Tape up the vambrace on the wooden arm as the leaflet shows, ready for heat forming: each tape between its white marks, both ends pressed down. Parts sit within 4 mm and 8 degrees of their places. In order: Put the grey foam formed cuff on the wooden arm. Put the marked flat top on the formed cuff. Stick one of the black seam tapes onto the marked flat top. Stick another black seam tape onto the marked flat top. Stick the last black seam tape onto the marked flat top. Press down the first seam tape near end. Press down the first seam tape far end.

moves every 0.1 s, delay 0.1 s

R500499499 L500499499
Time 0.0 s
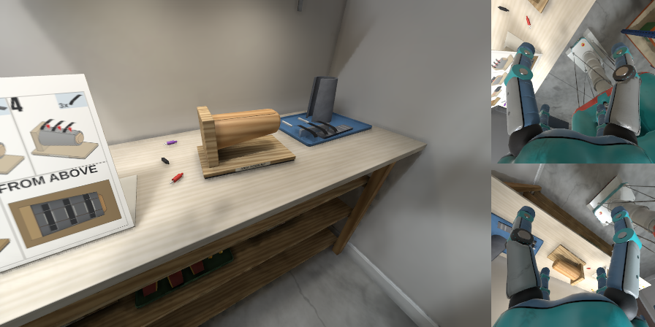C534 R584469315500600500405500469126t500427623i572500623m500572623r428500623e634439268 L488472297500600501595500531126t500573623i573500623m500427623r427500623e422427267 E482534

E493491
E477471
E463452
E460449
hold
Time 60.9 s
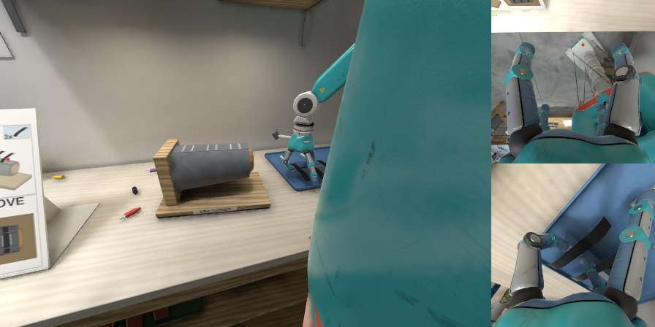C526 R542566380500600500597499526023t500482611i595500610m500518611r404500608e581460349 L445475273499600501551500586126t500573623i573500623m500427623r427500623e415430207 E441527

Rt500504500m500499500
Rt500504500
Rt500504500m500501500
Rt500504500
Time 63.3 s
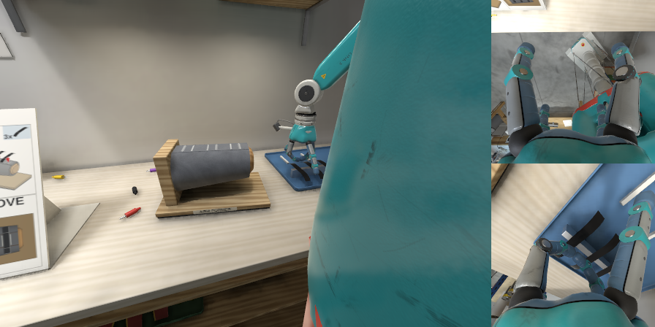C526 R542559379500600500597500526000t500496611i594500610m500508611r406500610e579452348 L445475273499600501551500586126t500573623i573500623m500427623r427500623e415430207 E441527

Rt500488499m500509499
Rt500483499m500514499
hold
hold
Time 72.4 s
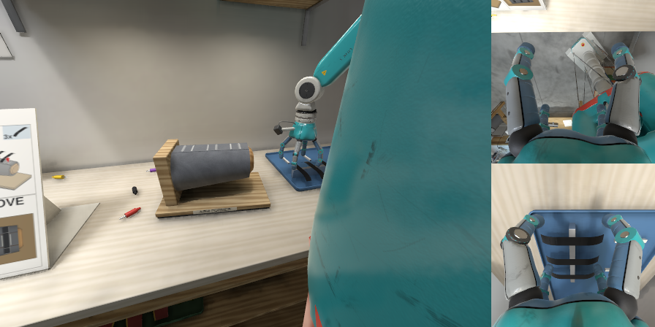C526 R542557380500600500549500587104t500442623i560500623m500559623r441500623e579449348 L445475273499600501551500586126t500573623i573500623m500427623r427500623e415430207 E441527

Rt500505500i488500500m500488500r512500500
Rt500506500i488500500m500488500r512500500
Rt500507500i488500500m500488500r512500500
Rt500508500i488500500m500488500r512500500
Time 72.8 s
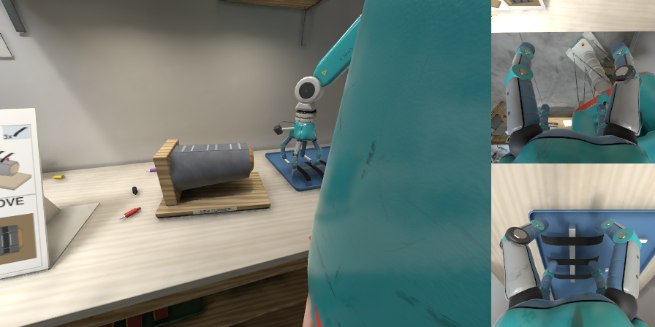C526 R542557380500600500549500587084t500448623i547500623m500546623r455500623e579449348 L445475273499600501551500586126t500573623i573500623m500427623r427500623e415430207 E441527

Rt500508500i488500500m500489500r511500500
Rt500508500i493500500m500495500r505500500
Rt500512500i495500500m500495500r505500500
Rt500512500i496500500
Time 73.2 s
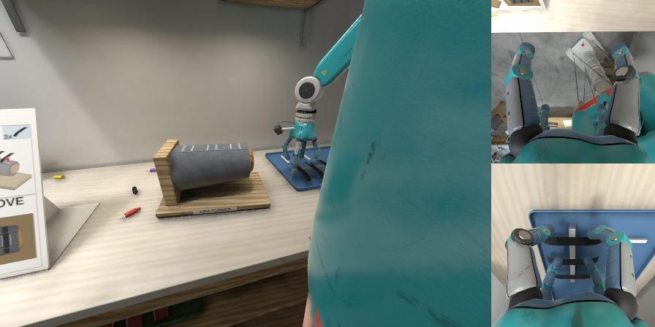C526 R542557380500600500549500587063t500457623i535500623m500534623r466500623e579449348 L445475273499600501551500586126t500573623i573500623m500427623r427500623e415430207 E441527

Rt500502500i494500499m500493499r506500499
Rt500499500i499500500m500499500r501500500
Rt500502499i497500499m500497499r503500499
Rt500508498i493500498m500494498r506500498
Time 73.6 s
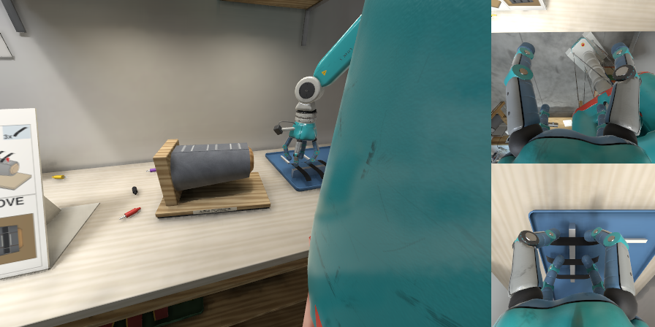C526 R542557380500600500549500587051t500465623i530500623m500529623r471500623e579449348 L445475273499600501551500586126t500573623i573500623m500427623r427500623e415430207 E441527

Rt500505500i501500500m500501500r499500500
Rt500501500i497500500m500498500r502500500
Rt500499501i504500501m500504501r496500501
Rm500503501r497500501
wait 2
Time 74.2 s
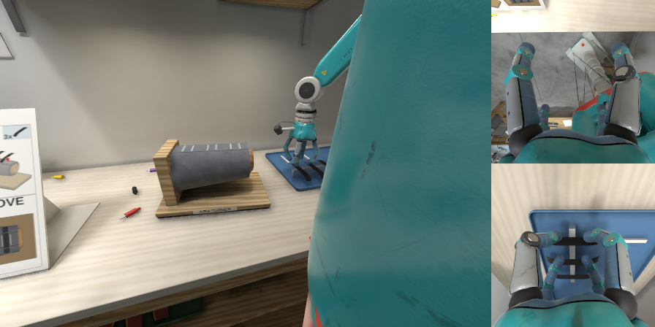C526 R542557380500600500549500587047t500469623i530500623m500529623r470500623e579449348 L445475273499600501551500586126t500573623i573500623m500427623r427500623e415430207 E441527

R503507500
R505515499
R504517499
R502514500
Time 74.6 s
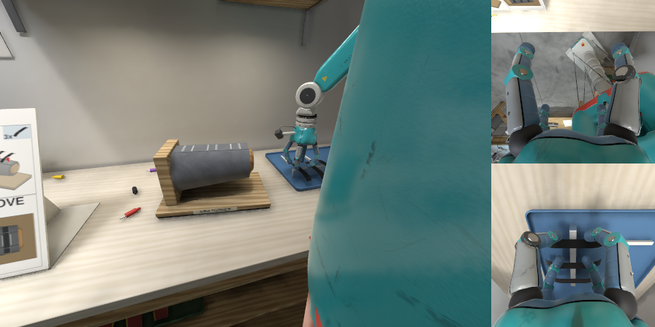C526 R544561379500600500549500587048t500469623i530500623m500530623r470500623e580452348 L445475273499600501551500586126t500573623i573500623m500427623r427500623e415430207 E441527

R501507500
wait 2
Rt500504500i496500500m500496500r504500500
Rt500505500m500495500r505500500
Ri496500500m500495500r505500500
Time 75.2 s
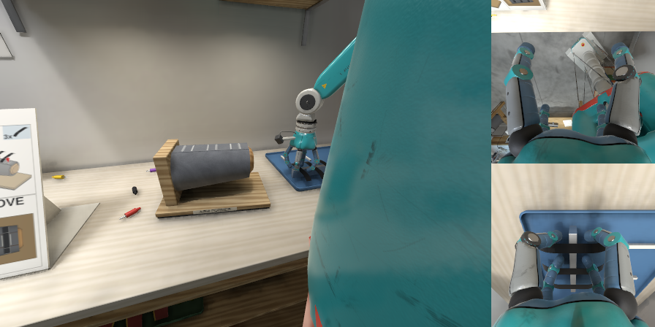C526 R544564380500600500549500587047t500470623i530500623m500530623r470500623e581457349 L445475273499600501551500586126t500573623i573500623m500427623r427500623e415430207 E441527

Rt500505500i496500500m500495500r505500500
Rt500505500i496500500m500495500r505500500
Rt500505500i496500500m500495500r505500500
Rt500505500i496500500m500495500r505500500
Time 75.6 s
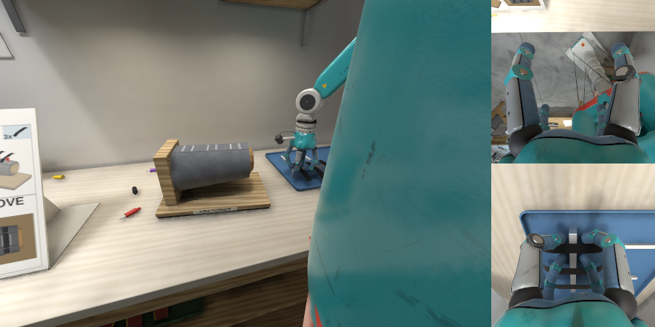C526 R544564380500600500549500587034t500476623i525500623m500524623r476500623e581456349 L445475273499600501551500586126t500573623i573500623m500427623r427500623e415430207 E441527

Rt500505500i496500500m500495500r505500500
Rt500505500i496500500m500499500r501500500
Rt500499500i496500501
Ri495500500
Ri495500500
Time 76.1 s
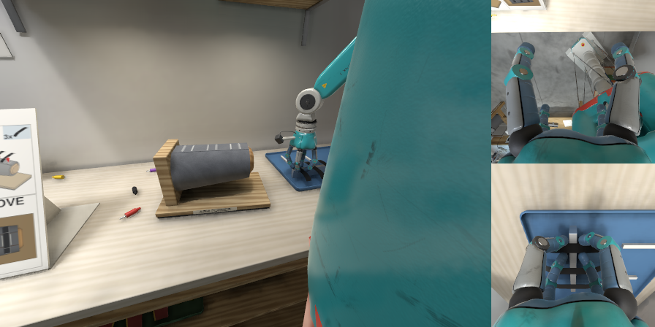C526 R544564380500600500549500587028t500480624i520500624m500522624r478500624e581456349 L445475273499600501551500586126t500573623i573500623m500427623r427500623e415430207 E441527

Rt500506498i495500497m500493497r507500497
Rt500509497i492500496m500489496r511500496
Ri493500496m500491496r509500496
Rt500505498m500492497
R500501499t500503499i495500498m500493498r506500498
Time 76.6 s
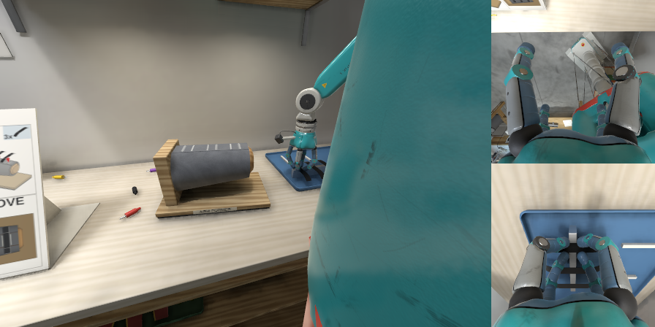C526 R544564380500600501549499587019t500485622i516500622m500517622r483500622e581456349 L445475273499600501551500586126t500573623i573500623m500427623r427500623e415430207 E441527

Rm500494498
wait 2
Rt500501499i497500498m500495498r504500498
Rt500495501i503500500m500502500r498500500
Rt500488501i510500501m500510501r490500501
Rt500486501i513500501m500512501r488500501
Rt500488501i514500502m500514502r486500502
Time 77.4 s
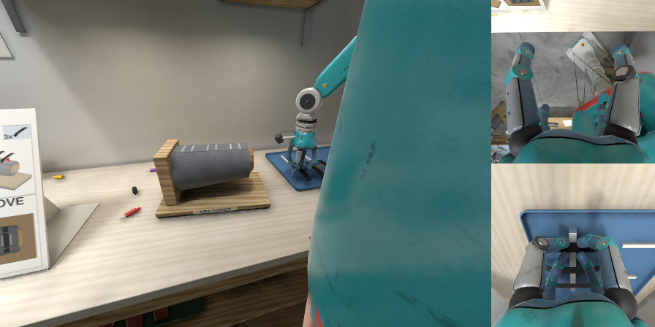C526 R544564380500600501549499587023t500481622i518500622m500518621r482500621e581456349 L445475273499600501551500586126t500573623i573500623m500427623r427500623e415430207 E441527

Rt500495500i507500501m500508501
Rm500503500r497500500
hold
Rr501500500
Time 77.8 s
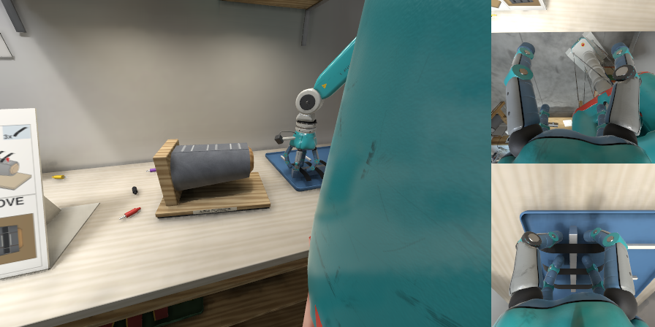C526 R544564379500600500549500587046t500471623i530500623m500530623r470500623e581457349 L445475273499600501551500586126t500573623i573500623m500427623r427500623e415430207 E441527

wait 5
R500496500500501500500
R500490500500504500500
R501488500500510500500
R501490499500516500500
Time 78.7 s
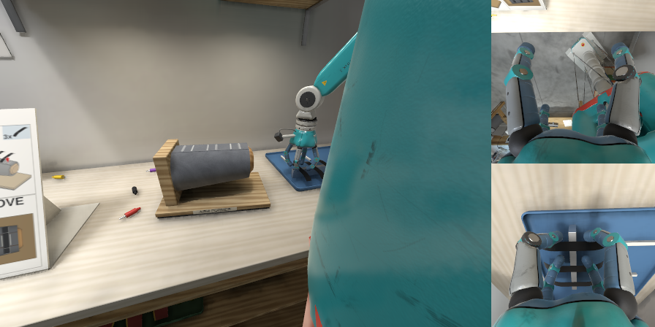C526 R544562380500600500553500585046t500471623i530500623m500530623r470500623e580455348 L445475273499600500551500586126t500573623i573500623m500427623r427500623e415430207 E441527

R501494499499521500500
R501495500500523500500
R500496500500523500500
R500496499500523500500
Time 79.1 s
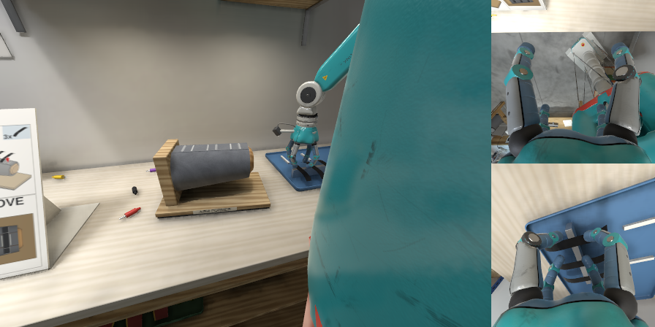C526 R544560380500600500576500565046t500471623i530500623m500530623r470500623e579452348 L445475273499600500551500586126t500573623i573500623m500427623r427500623e415430207 E441527

R500497500500522500500
R501497500500521499500
R501497500500519499500
R500497500500514500500
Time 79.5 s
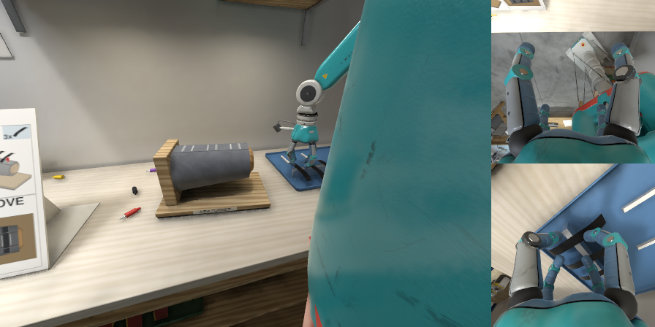C526 R544559380500600500593500537046t500471623i530500623m500530623r470500623e579451348 L445475273499600500551500586126t500573623i573500623m500427623r427500623e415430207 E441527

R500498499500508500500
hold
R501499500500501500500
hold
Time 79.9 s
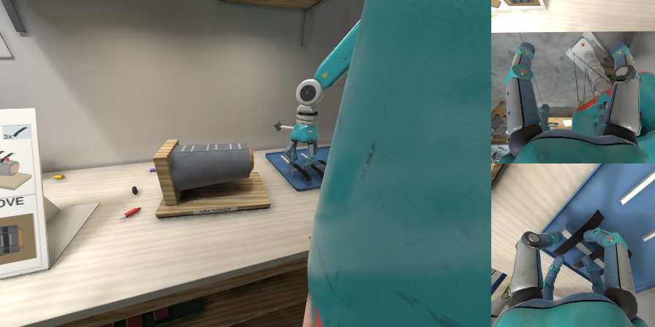C526 R544559379500600500596500527046t500471623i530500623m500530623r470500623e579450348 L445475273499600501551500586126t500573623i573500623m500427623r427500623e415430207 E441527

hold
Rt500498501i503500501m500502501r497500501
Rt500487504i514500502m500512504r486500503
Rt500473504i537500501m500528504r462500501
R500498499t500465501i557500489m500537500r443500489
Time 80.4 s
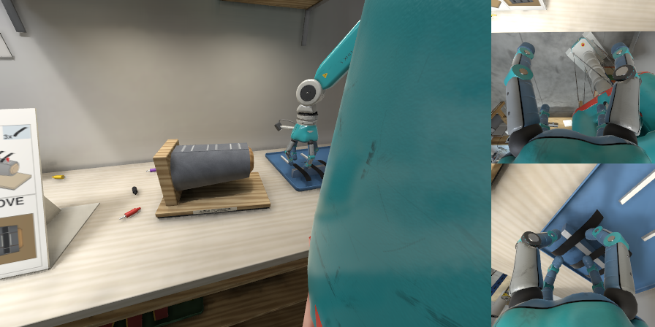C526 R544559380500600500596500526058t500464625i536500625m500535625r464500625e579451348 L445475273499600501551500586126t500573623i573500623m500427623r427500623e415430207 E441527

Rt500470497i553500484m500533496r447500483
hold
Rt500489497i514500491m500510497r486500491
Ri506500495r494500495
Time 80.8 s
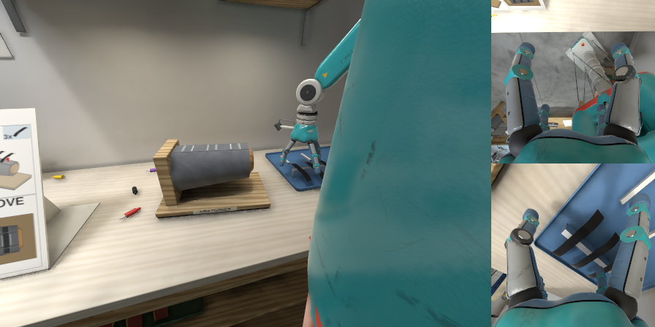C526 R544558379500600500596500526126t500430624i592500612m500570624r408500612e579450348 L445475273499600501551500586126t500573623i573500623m500427623r427500623e415430207 E441527

Rt500498500
Rt500501500
Rt500510500m500491500
Rt500513500m500487500
Rm500488500
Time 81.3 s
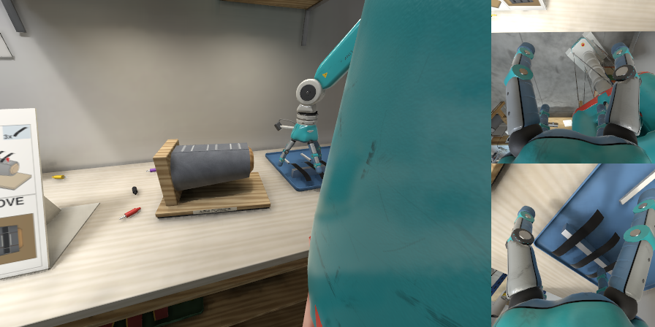C526 R544558379500600500596500526126t500429624i596500609m500571623r404500609e579450348 L445475273499600501551500586126t500573623i573500623m500427623r427500623e415430207 E441527

Rt500509500m500489500
Rt500506500m500488500
Rt500505500m500488500
Rt500505500m500489500
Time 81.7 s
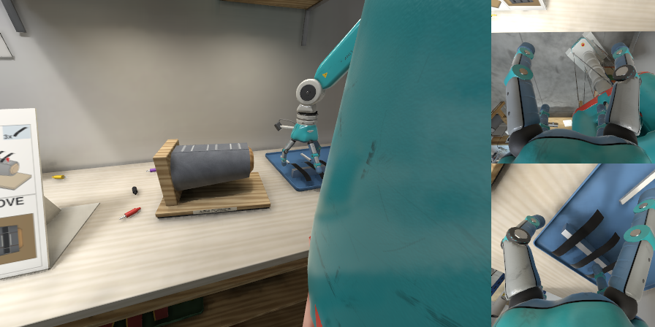C526 R544558379500600500596500526100t500443624i596500609m500556623r404500609e579450348 L445475273499600501551500586126t500573623i573500623m500427623r427500623e415430207 E441527

Rt500506499m500488497
Rt500507499m500488494
Rt500508500m500488491
Rt500508499m500487490
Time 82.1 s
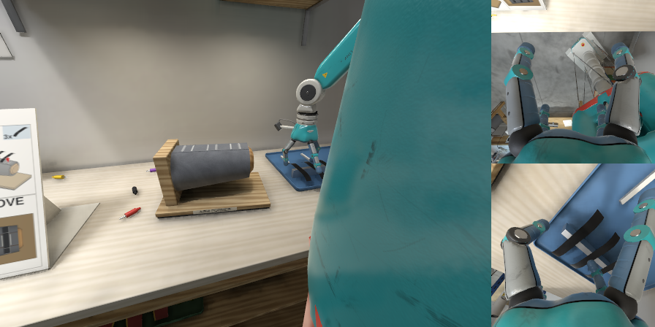C526 R544558379500600500596500526078t500450623i596500609m500541621r404500609e579450348 L445475273499600501551500586126t500573623i573500623m500427623r427500623e415430207 E441527

Rt500508498m500488493
Rt500509494m500489496
Rt500511492m500491499
Rt500512490
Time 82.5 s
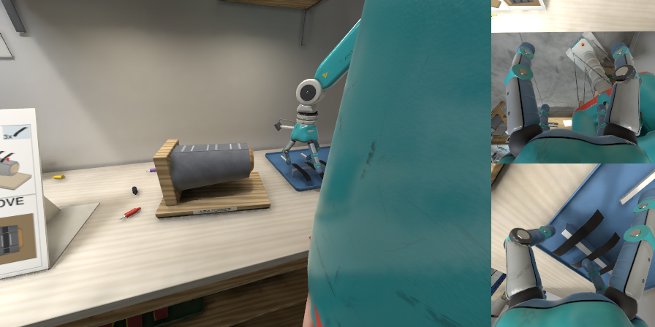C526 R544558379500600500596500526054t500460621i596500609m500527612r404500609e579450348 L445475273499600501551500586126t500573623i573500623m500427623r427500623e415430207 E441527

Rt500511493
Rt500508496
Rt500506499
Rt500505500
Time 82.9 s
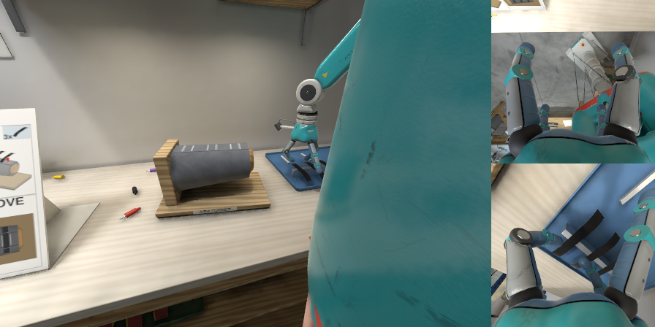C526 R544558379500600500596500526035t500473611i596500609m500521611r404500609e579450348 L445475273499600501551500586126t500573623i573500623m500427623r427500623e415430207 E441527

Rt500494502m500498499
Rt500503500m500500499
hold
Rm500501500
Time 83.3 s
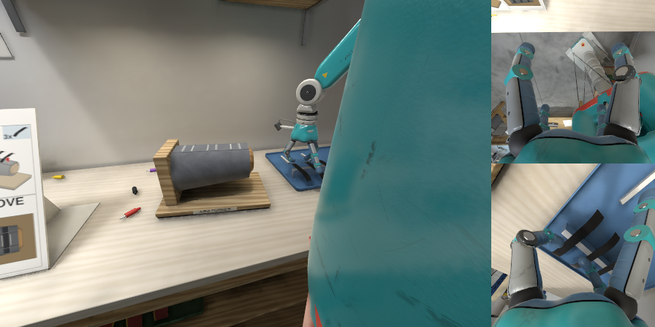C526 R544558379500600500596500526034t500473612i596500609m500520611r404500609e579450348 L445475273499600501551500586126t500573623i573500623m500427623r427500623e415430207 E441527

hold
hold
hold
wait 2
R501506501
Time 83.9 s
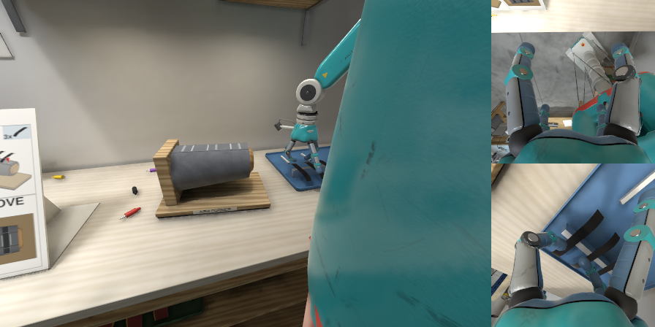C526 R544558379500600500596500526029t500479611i596500609m500521611r404500609e579450348 L445475273499600501551500586126t500573623i573500623m500427623r427500623e415430207 E441527

R501513501
R501515501
R500513500
R500510500
